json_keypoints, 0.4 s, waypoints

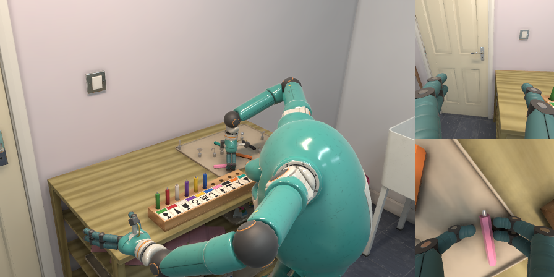R 291 -416 3, 0 0 -100, -24 97 1, 26, tips 0 -23 129, 12 21 130, -12 20 130. L 536 332 205, 83 -55 -5, -55 -83 -6, 126, tips 0 75 145, 12 -74 147, -12 -74 147. Base. Camera 102 1246 977, 16 -88 -45, -98 -19 3
{"right": {"points": [291.2, -416.4, 123.3, 296.5, -438.3, 3.2, 285.4, -393.5, 3.4], "thumb": [0.0, -22.6, 129.4], "index": [11.5, 20.8, 130.3], "middle": [-11.5, 20.4, 130.1]}, "left": {"points": [436.2, 397.9, 210.3, 496.0, 271.2, 200.0, 576.6, 392.7, 209.3], "thumb": [0.0, 75.1, 145.4], "index": [11.5, -74.1, 146.5], "middle": [-11.5, -74.1, 146.5]}, "base": [0.0, 0.0, 0.000]}

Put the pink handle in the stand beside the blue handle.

{"right": {"points": [290.9, -416.2, 120.2, 295.3, -434.0, 0.1, 286.1, -396.9, 0.3], "thumb": [0.0, -17.4, 130.1], "index": [11.5, 17.3, 131.0], "middle": [-11.5, 16.5, 131.1]}, "left": {"points": [436.3, 397.8, 210.3, 496.1, 271.1, 199.9, 576.7, 392.6, 209.2]}, "base": [0.1, 0.2, 0.000]}
